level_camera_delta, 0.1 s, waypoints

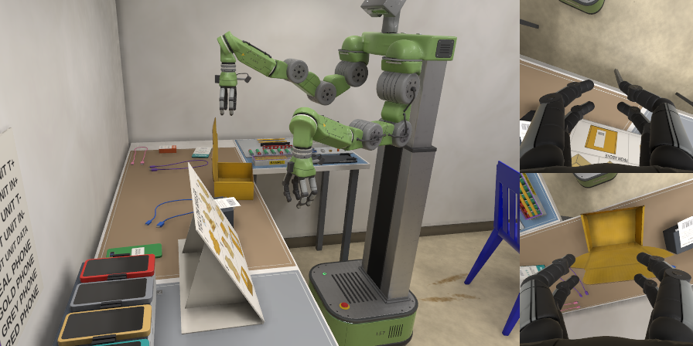R -118 332 1594, 0 100 -2, -5 -2 -100, 89, tips 19 -53 147, 18 52 147, -18 52 147, -18 -53 147. L 139 528 1156, 0 100 0, 52 0 -86, 36, tips 18 26 146, 18 -26 147, -18 -26 146, -18 26 147. Base. Camera 1464, 1 35 93, 100 -3 0

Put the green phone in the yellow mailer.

R499501499500499500501t500500500i500500500m500500500r500499500 L500501499500501500501t500500500i500499500m500500500r500500500 B537498540
